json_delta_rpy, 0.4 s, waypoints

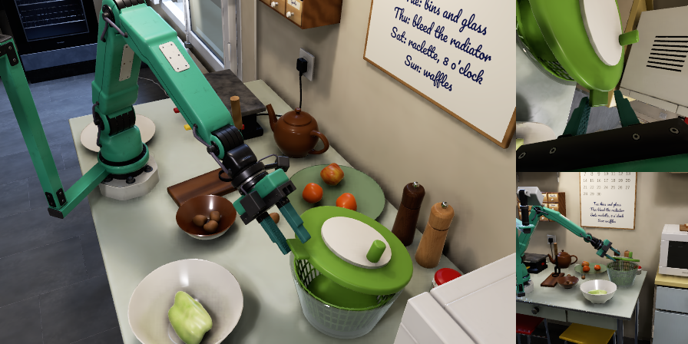R 568 -276 226, 74 -36 -57, 62 4 78, 40. Camera 706 -834 821, -28 74 -61, 94 35 0

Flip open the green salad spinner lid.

{"arm": {"position": {"x": 33.7, "y": 33.4, "z": 82.4}, "rotation": {"roll": -11.5, "pitch": 6.7, "yaw": 12.5}}}
